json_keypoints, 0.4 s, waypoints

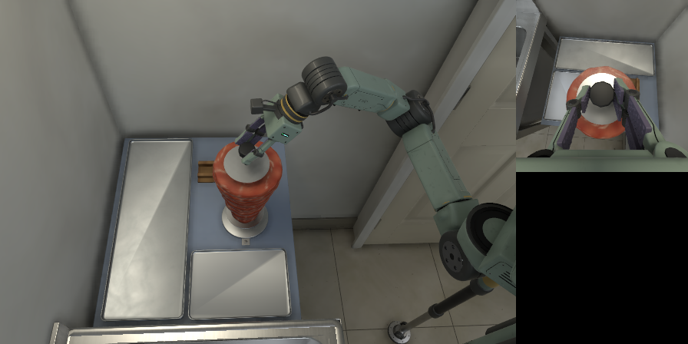R 741 178 345, 38 43 -82, 75 -66 0, 38. Base. Camera 388 591 1089, 33 -43 -84, -75 -66 4
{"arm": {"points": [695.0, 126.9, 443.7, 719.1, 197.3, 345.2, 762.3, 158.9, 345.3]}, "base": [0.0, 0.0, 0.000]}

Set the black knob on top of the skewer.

{"arm": {"points": [694.8, 127.0, 436.9, 721.1, 195.6, 338.5, 760.0, 160.9, 338.5]}, "base": [-0.1, -0.2, 0.000]}
